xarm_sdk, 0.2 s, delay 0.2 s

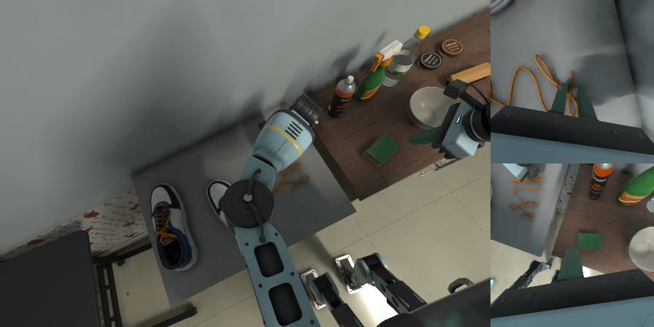R 398 -169 200, 32 23 -92, 57 -82 0, 0. L 607 120 17, 15 41 -90, 94 -35 0, 20. Base. Camera 301 241 744, 35 -2 -94, -36 -93 -11
right.set_servo_cartesian([398.4, -169.0, 200.0, -179.9, -23.2, 34.9])
right.set_gripper_position(0)
left.set_servo_cartesian([607.2, 119.8, 16.8, 180.0, -25.9, 69.4])
left.set_gripper_position(152)
base.move(0.0, 0.0, 0.0)

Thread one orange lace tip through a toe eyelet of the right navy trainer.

right.set_servo_cartesian([398.8, -168.9, 199.7, -179.9, -23.2, 34.9])
left.set_servo_cartesian([607.2, 119.8, 17.0, 180.1, -25.9, 69.5])
left.set_gripper_position(151)
base.move(-0.1, -0.2, 0.0)
